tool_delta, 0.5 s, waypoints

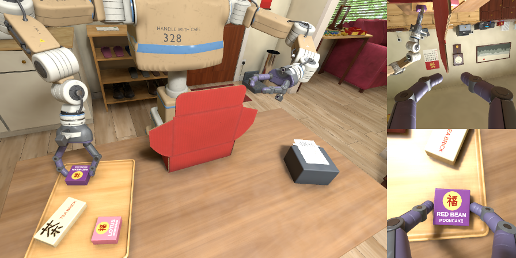R -298 502 371, 3 91 -41, -100 0 -7, 56, tips 0 -36 146, 0 36 147. L 214 254 519, -82 5 -58, 57 -6 -82, 28, tips 0 23 146, 0 -22 146. Base. Camera 1353, 6 64 77, 100 -9 0

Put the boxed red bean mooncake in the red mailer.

R499500503500501500479t500517497i500477495 L500500500500500500501t500500500i500500500 B500500500
